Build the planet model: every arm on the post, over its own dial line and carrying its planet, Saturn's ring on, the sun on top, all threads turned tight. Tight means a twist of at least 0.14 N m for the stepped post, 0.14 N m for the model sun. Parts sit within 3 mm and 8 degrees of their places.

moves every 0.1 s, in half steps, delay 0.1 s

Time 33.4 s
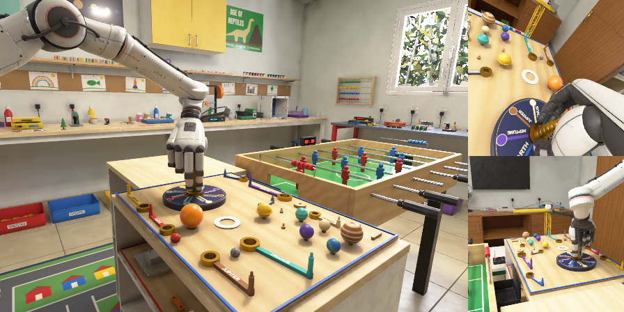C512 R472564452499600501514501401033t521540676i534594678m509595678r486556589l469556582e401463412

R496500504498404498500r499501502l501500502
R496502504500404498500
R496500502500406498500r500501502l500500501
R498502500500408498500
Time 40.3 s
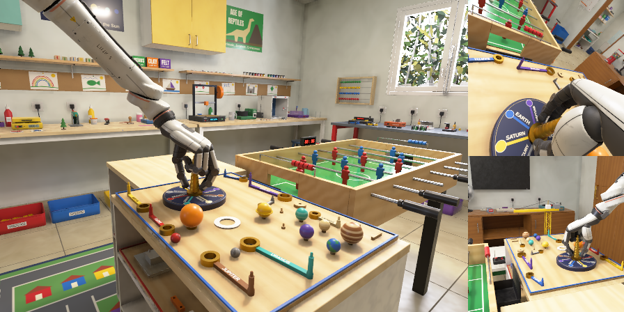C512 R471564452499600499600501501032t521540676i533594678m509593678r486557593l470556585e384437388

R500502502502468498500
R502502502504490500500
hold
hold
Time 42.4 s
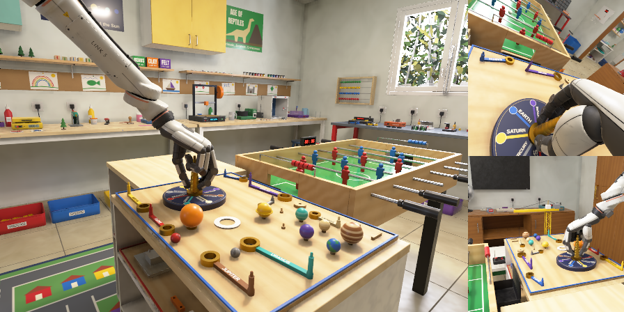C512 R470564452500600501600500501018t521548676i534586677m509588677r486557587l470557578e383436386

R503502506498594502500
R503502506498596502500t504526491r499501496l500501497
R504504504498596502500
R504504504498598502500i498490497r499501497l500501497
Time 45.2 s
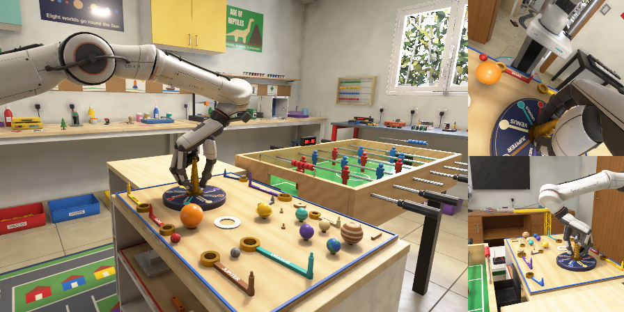C512 R472564451500600501407501463022t521545677i534588678m509589678r486560579l469559572e421484407

R499504506496398500500i500505500m500505500r500500505l500499504
R497504506496392498500i500503500m500503500r500498505l500498504
R497502506496392498500m501500500r500498510l501498508
R497502506496392498500m500499500r500498507l501499505
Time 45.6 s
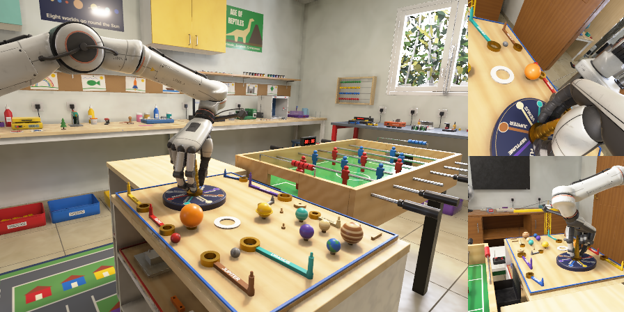C512 R472564452499600501465501406033t521540677i534593678m509595678r486559584l469557576e412477413

R497500506498396498500r500499506l501500504
R497500506498400498500r500500503l500500502
R498500504498402496500r500500503l500500502
R496502504500402496500l500500502
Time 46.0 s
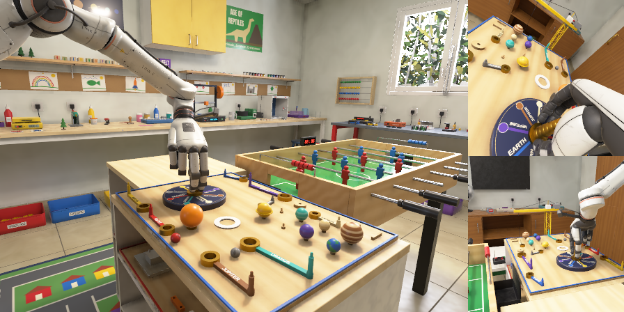C512 R471564452499600500541500409032t521540677i534593678m509594678r486557592l469556582e398459410

R496502504500404498500
R498502502500406498500l501499501
R498500502500408498500l501499501
R496500502502408498500
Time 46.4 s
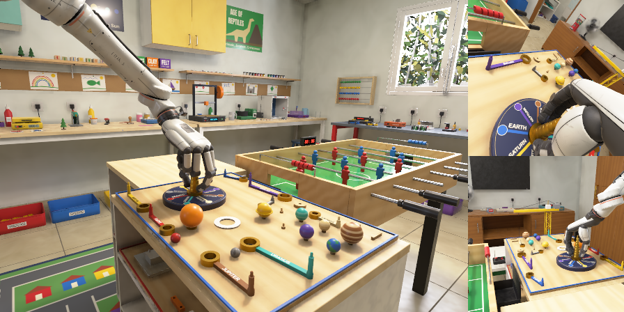C512 R471564452499600499591500459032t521540677i534593678m509594678r486557594l470556584e388444398

R496502502502412498500
R496502500502424500500
R498502500504442500500
R500502502504468500500
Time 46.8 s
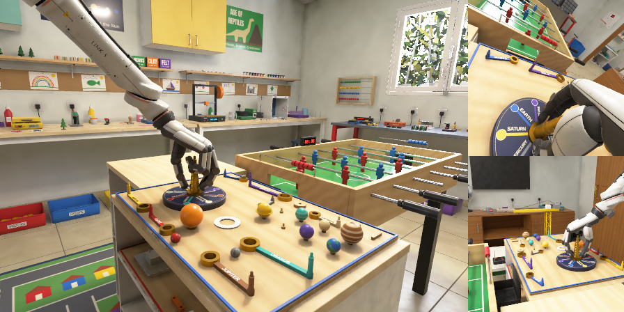C512 R470564452500600498598501519032t521540677i534593678m509594678r486557594l470555584e384436386

hold
R502502504502498500500
R502502502
hold
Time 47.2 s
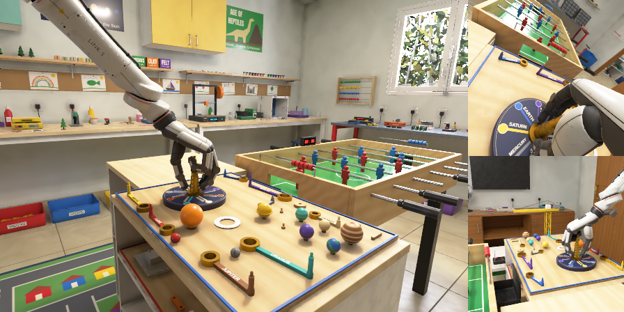C512 R470564452500600500596500529032t521540677i534593678m509594678r486557594l470555584e384435384

Rt500503500i500498500m500497500
Rt500505500i500496500m500495500
Rt500505500i500496500m500494500
Rt500504500i500496500m500494500
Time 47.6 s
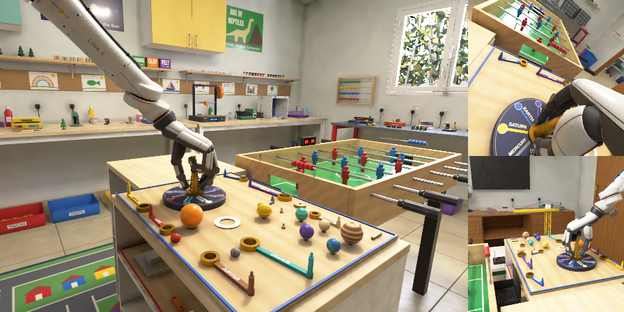C512 R470564452500600500596500528026t521543677i534590678m509590678r486557594l470555584e383435383

Rt500504500i500496500m500499499
Rt500504500i500496500m500500499
Rt500504499i499499500m500496499
Rt501513496i499494498m500491497r500501496l500501497
R500504502500506500500t502518494i498491497m500488496r500500496l501501496
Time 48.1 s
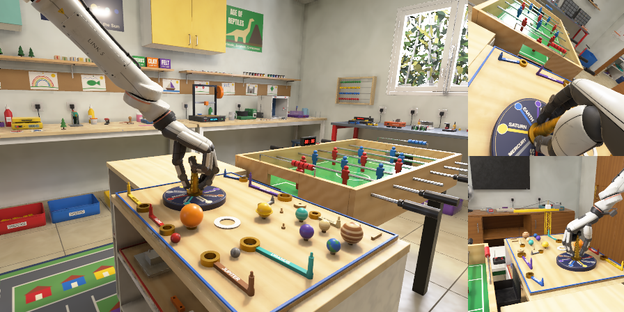C512 R470564452500600500596500528020t521546677i534588678m509588678r486557594l470555584e383435383

R500504504500528500500r500500496
R499502506498552500500t502518494i498491497m499488496r500500496l501501496
R501504506498574500500t502519494i498490497r500500496
R501504506498588500500t502522493i498489497m499487495r499500496l500501497
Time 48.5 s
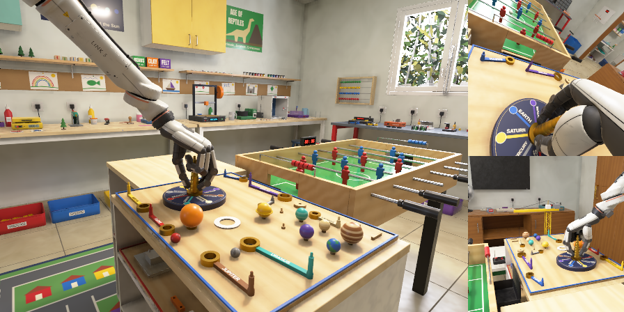C512 R470564452500600500600500501018t522547676i533587678m509587678r486557588l470557579e383436386

R501504506498594502500t502525491i498488496m500486494r499501496l500501497
R503504506498594502500t502527491r500501496l500501497
R503504506498596502500r500501496l500501497
R503504506498600502500r500501497l500501497
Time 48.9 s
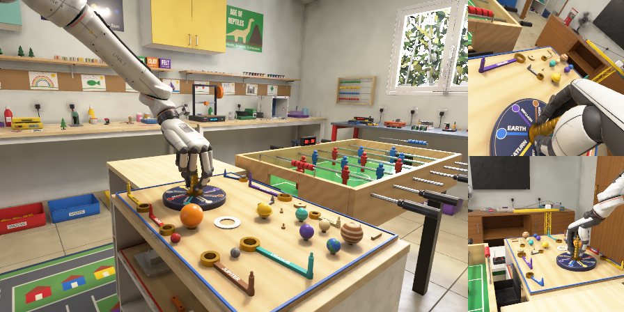C512 R471564452501600500577500436018t521547676i533586678m509586678r486558583l469558575e388445399

R504504504500600502500
R506504505500600502500r499502498
R506504505500602502500
R506504503502604502500
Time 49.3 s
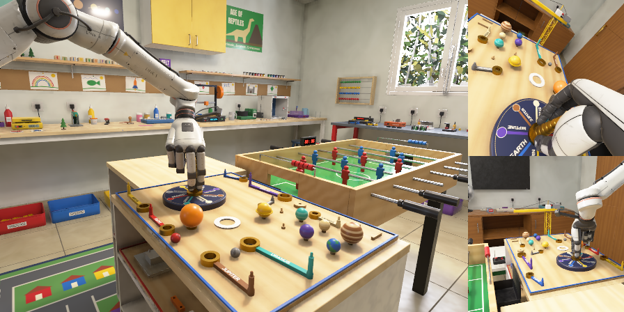C512 R471564452501600499512499401018t521547676i533586678m509587678r486560580l469559572e400461411

R506504503502610502500
R506504501502612502500
R504504500502606502500
R504504500502600502500
